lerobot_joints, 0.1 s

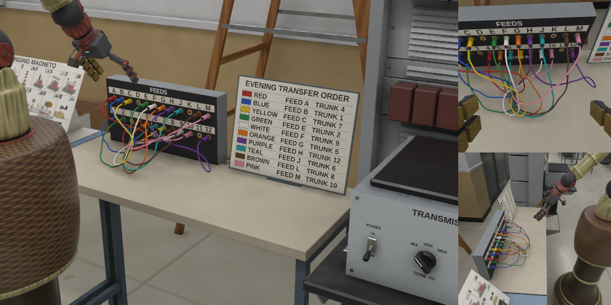R joints -17 -49 81 104 -39 9 44, 490 115 334, 61 9 -79, 16 -99 1, 132. Torso joints 426. Base. Camera -638 -1324 803, 70 62 -36, 66 -75 -1
{"j1.pos": -17.0, "j2.pos": -49.0, "j3.pos": 80.9, "j4.pos": 103.8, "j5.pos": -38.5, "j6.pos": 8.5, "j7.pos": 44.1, "grip.pos": 100, "t1.pos": 425.8, "forward.pos": 0.0, "left.pos": 0.0, "turn_left.pos": 0.0}

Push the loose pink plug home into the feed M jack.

{"done": true}
